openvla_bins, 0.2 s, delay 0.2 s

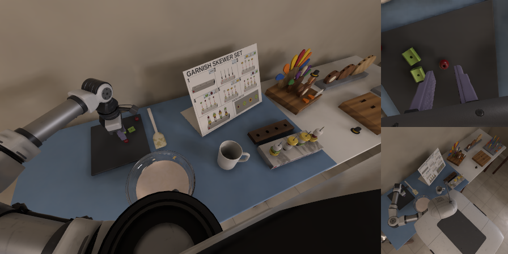R -283 27 650, 0 61 79, 34 74 -58, 31. Base. Head -22 52. Camera 605, 0 -61 -79

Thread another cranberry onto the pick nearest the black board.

128 128 128 126 129 128 72 128 128 128 128 128
